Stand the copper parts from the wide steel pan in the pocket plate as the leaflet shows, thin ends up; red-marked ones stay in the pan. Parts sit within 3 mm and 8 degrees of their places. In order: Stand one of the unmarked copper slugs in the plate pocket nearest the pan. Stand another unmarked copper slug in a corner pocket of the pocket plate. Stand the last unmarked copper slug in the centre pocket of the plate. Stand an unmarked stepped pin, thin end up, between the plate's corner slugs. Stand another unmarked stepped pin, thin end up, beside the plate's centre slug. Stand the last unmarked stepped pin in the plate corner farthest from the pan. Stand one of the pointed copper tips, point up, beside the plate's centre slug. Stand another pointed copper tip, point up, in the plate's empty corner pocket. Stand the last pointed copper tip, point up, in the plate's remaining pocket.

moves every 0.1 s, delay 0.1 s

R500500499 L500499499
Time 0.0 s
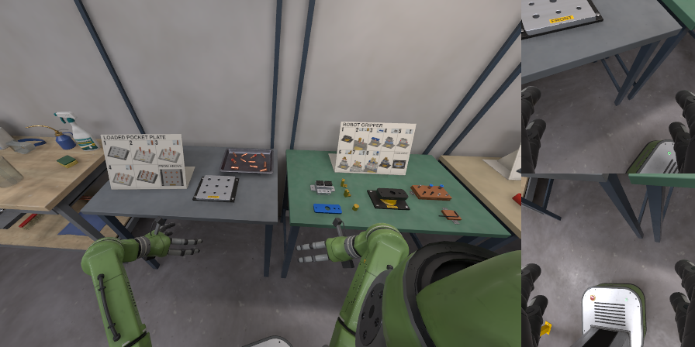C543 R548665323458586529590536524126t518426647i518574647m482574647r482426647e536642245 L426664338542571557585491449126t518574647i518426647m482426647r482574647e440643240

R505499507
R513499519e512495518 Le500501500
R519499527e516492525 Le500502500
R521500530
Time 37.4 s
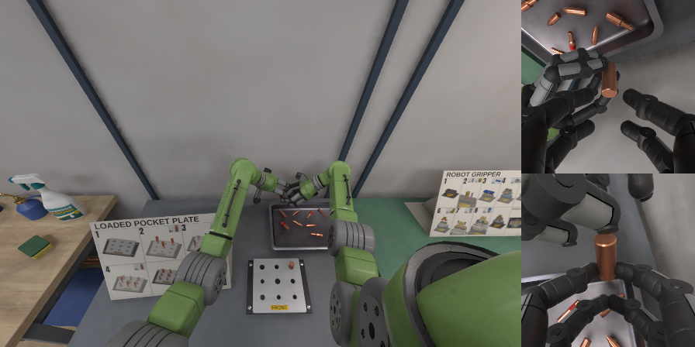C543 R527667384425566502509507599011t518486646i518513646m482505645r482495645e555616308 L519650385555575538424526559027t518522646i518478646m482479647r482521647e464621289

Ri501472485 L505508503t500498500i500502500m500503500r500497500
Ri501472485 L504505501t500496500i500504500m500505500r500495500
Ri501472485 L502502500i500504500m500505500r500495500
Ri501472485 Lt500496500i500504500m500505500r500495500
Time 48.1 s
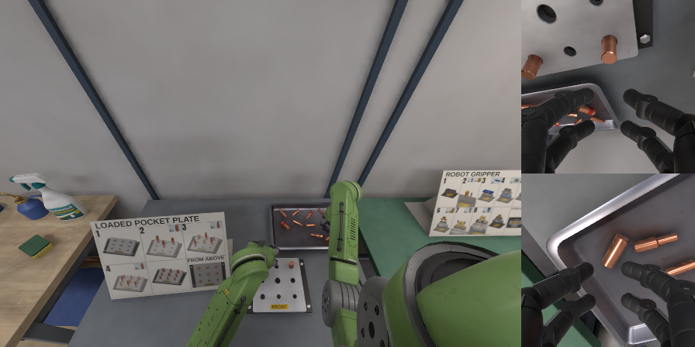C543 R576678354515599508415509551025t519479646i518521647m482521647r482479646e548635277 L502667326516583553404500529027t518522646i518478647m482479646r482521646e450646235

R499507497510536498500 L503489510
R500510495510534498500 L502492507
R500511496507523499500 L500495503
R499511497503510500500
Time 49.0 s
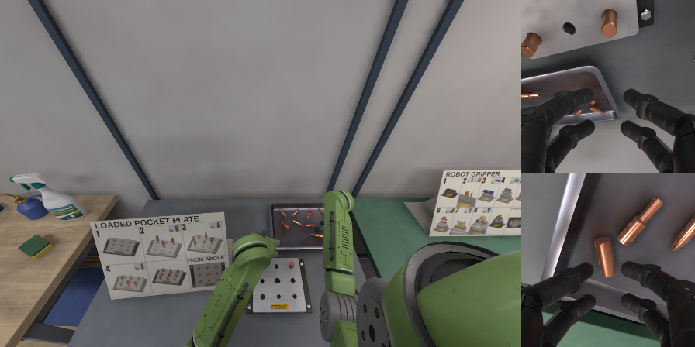C543 R576684353523597512453500588026t519479646i518521647m482521647r482479646e546637271 L503663331516583553404500529027t518522646i518478647m482479646r482521646e454645240

R503503500500495500500
R504505501500492500500
R504506502501491500500
R502508501501493500500
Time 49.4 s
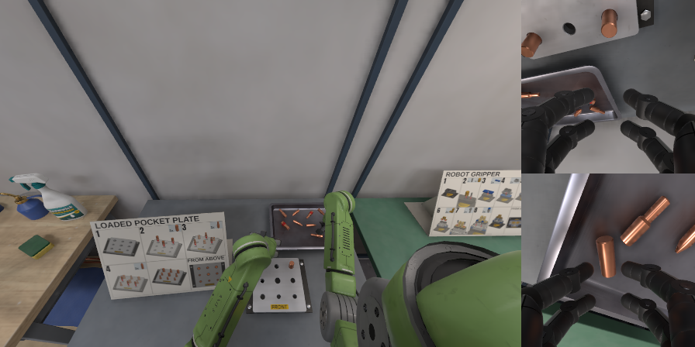C543 R577686353522597513448500585026t519479646i518521647m482521647r482479646e546637271 L503663331516583553404500529027t518522646i518478647m482479646r482521646e454645240

R501509500500497500500
R500508499
R500507498t500502500i500497500m500497500r500502500
R499504499t500504500i500495500m500495500r500505500
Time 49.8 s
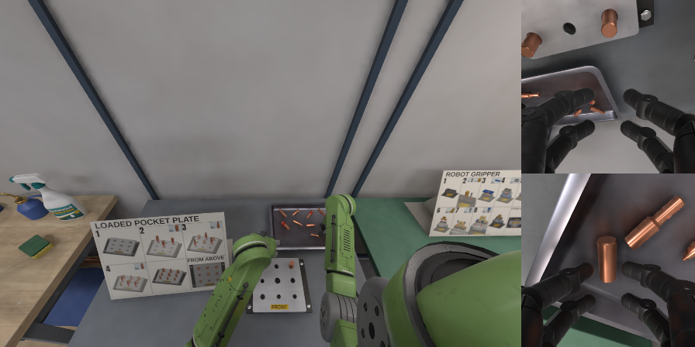C543 R578689354521597514443500582026t519479646i518521647m482521647r482479646e546638271 L503663331516583553404500529027t518522646i518478647m482479646r482521646e454645240

R499502499t500504500m500495500
Rt500504500i500495500m500495500r500505500
Rt500504500i500495500m500495500r500505500
Rt500504500m500495500r500505500
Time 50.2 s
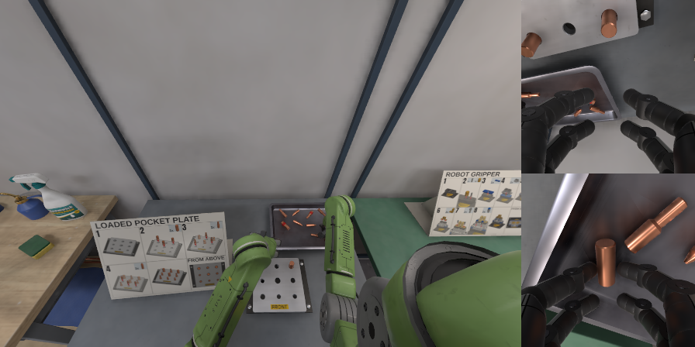C543 R578690354521597515443500582017t518483646i518517646m482516647r482483646e546639271 L503663331516583553404500529027t518522646i518478647m482479646r482521646e454645240

Rt500499500i500501500m500495500r500505500
Rt500499500m500494500r500505500
Rm500494500r500505500
Rm500494499r500505500
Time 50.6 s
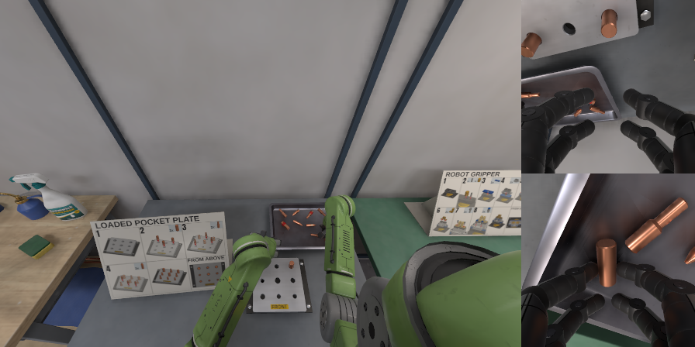C543 R578690354521597515443500582015t518484646i518516646m482510647r482489647e546639271 L503663331516583553404500529027t518522646i518478647m482479646r482521646e454645240

Rr500505500
Rt500503499i500495498m500494497r500505497
Rt500511496i500484494m500484492r500516492
Rt500518492i500474488m500474485r500525485
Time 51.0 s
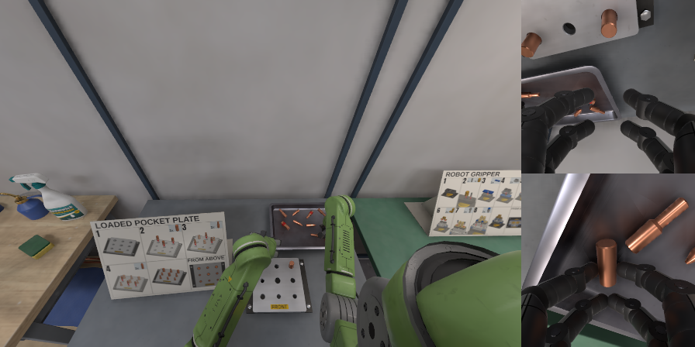C543 R578690354521597514443500582014t518484646i518515646m482506646r482493646e546639271 L503663331516583553404500529027t518522646i518478647m482479646r482521646e454645240

R499497499t500520491i500474487m500473483r500526484 L501498502
R499492499m500473483r500526484 L501497506
R500482500t500517493i500478490m500477487r500523487 L502494512500501500500
R499473500501501502500t500510496i500486495m500485493r500515493 L503492517500502499500
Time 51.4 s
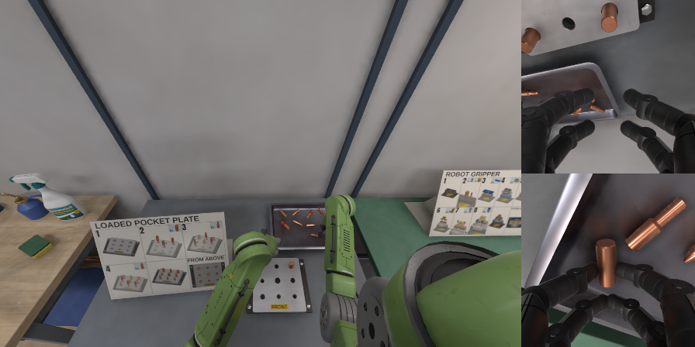C543 R578689354521597514443500582011t518486646i518513645m482504646r482494646e546638271 L503662333516584553404500529027t518522646i518478647m482479646r482521646e455644241

R496464502502505509500t500509497i500488496m500487494r500513494 L505489523500502497500
R491460505503509517500t500511495i500484493m500484491r500516492 L505487528499503496500
R483466512502514525500t500513494i500481491m500481489r500519490 L506485532499504495500
R475477518501517531500t500515493i500478490m500478487r500521488 L506485534500505494500
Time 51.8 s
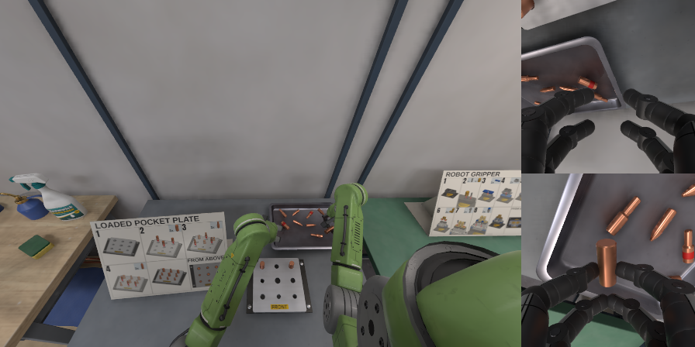C543 R575675356507598517451489586012t518486646i518514646m482504646r482494646e548634273 L506658343521584551405504532027t518522646i518478647m482479646r482521646e459642250

R469487523499518535500t500517492i500476488m500476485r500524486 L506485534500506493500
R466494524498518536500t500519491i500473486m500473483r500526484 L505485534499506493500
R464497524495517536500i500474486 L505485534499505493500
R462498523493516535500 L506485533500505494500
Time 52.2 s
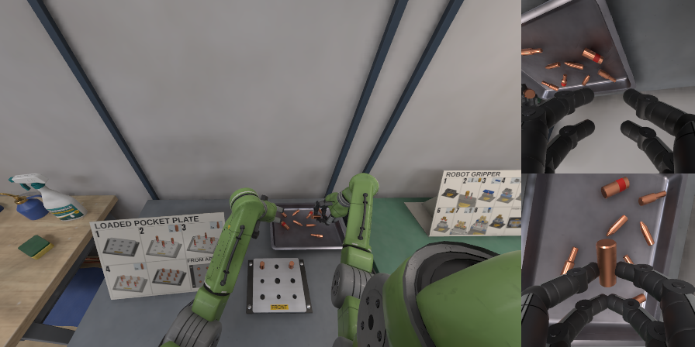C543 R561671365465592519484475595011t518486646i518513646m482504646r482494646e553625282 L509652358532582547409513540027t518522646i518478647m482479646r482521646e461636263

R461498524491515535500 L506485533500505494500
R460499523489514535500 L506485534500505494500
R459498524487512534500 L507488533500505494500
R459497523488509530500 L508491532500504494500
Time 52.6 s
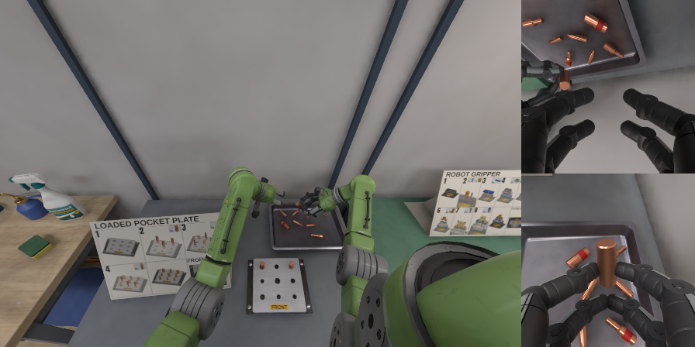C543 R544670375429569518513488598011t518486646i518513646m482504646r482494646e558621292 L512646372542579544414521546027t518522646i518478647m482479646r482521646e463629276

R461495519491506521500 L509498526500503496500
R466495513495504512500 L509504519
R473495507 L508508510501500499500
R482496502 L506507504
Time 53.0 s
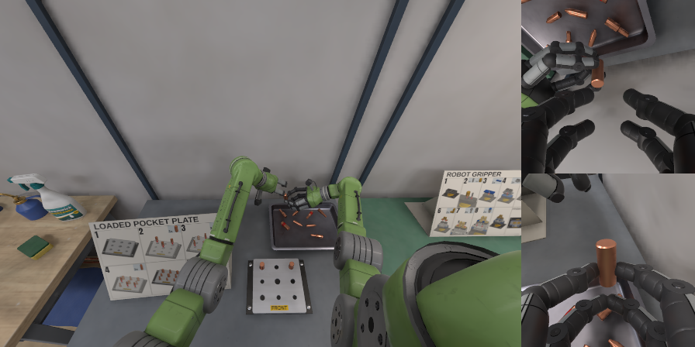C543 R529668382415550516521504598011t518486646i518513646m482504646r482494646e558620300 L516646382547578541416525549027t518522646i518478647m482479646r482521646e464622285

R491496500 L503505500
R497498499
hold
hold
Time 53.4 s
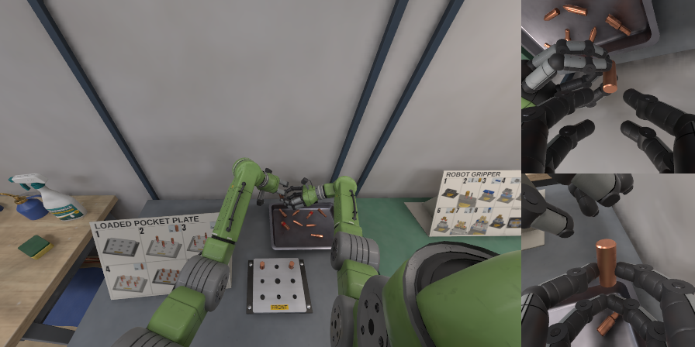C543 R526668384415550517522504598011t518486646i518513646m482504646r482494646e557620301 L518648384548577542416525549027t518522646i518478647m482479646r482521646e465622286

L500503501
L502508502501500499500
L505512504501500497500
L506513505501499497500
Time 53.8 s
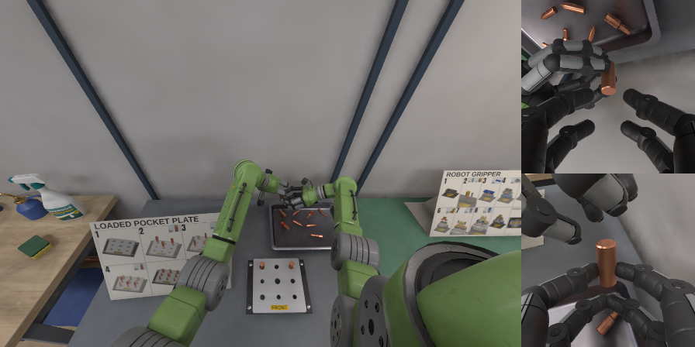C543 R526668384415550517522504598011t518486646i518513646m482504646r482494646e557620300 L518651385548576543417526549027t518522646i518478647m482479646r482521646e465622286

L506511505
L505508504t500498500i500503500m500502500r500498500
L504506502t500495500i500505500m500505500r500495500
L502503501
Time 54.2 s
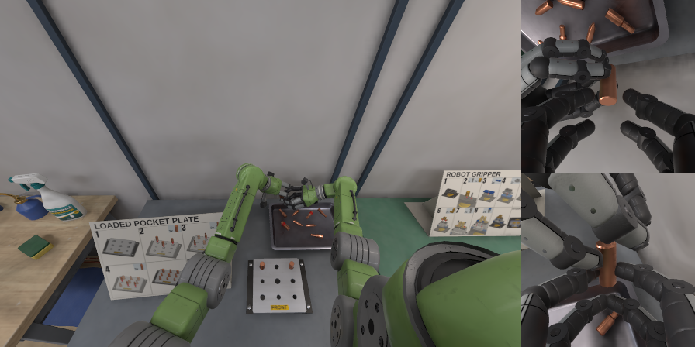C543 R526668383415550517522504598011t518486646i518513646m482504646r482494646e557620300 L521655387550575543417527548025t518521646i518480647m482480646r482521646e466622287

Lt500496500i500505500m500505500r500495500
Lt500496500i500505500m500505500r500495500
L499499498t500496500i500505500m500505500r500495500
Lt500501500i500500499m500505500r500495500
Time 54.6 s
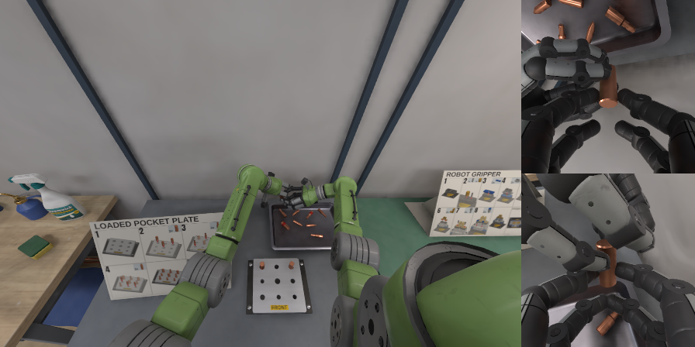C543 R526668383415550517522504598011t518486646i518513646m482504646r482494646e557620300 L522656388550575544417527548016t518516647i518484647m482486647r482514647e466621288

Lt500501500i500500499m500505500r500495500
Lm500505500r500495500
Lm500505500r500495500
Lm500505500r500495500
